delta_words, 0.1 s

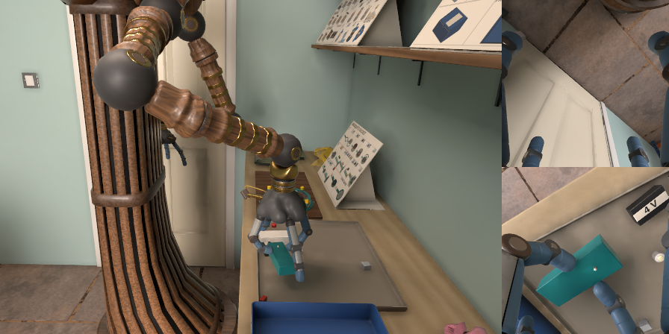R 89 535 907, 0 100 0, 95 0 30, 38, tips 0 -29 163, 133 0 168, 1 29 163, -132 0 168. L -441 610 1896, 0 100 0, -1 0 -100, 195, tips 0 110 179, 110 0 179, 0 -110 179, -110 0 179. Base. Camera 611, 1 31 95, 100 -2 0

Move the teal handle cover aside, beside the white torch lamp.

R right 41 up 1 away 34 tipaway 0 close 14t500502499i506500496m499498499r498500499 L right 1 tipaway 0 B500500500
